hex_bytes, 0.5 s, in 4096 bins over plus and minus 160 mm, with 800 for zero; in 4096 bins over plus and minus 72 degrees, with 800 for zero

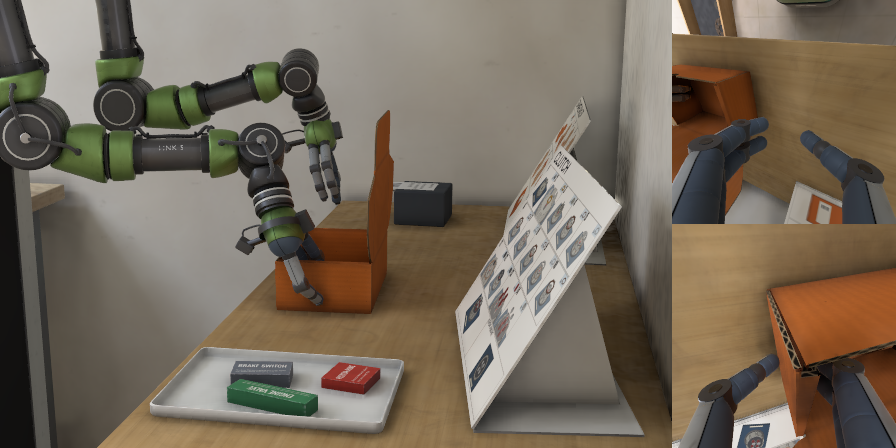R -32 455 1468, 43 89 13, 14 -21 97, 10, tips 0 -14 144, 12 13 146, -12 14 147. L -10 369 1819, 19 89 -41, 24 36 90, 35, tips 0 27 145, 12 -25 147, -12 -26 147. Base. Camera 1367, 0 23 97, 100 1 0

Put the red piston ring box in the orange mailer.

7D57DD4898008008006A980067380A80098480180096D7FF80D8017F9800800800B9E800800800800800800800800800800800800
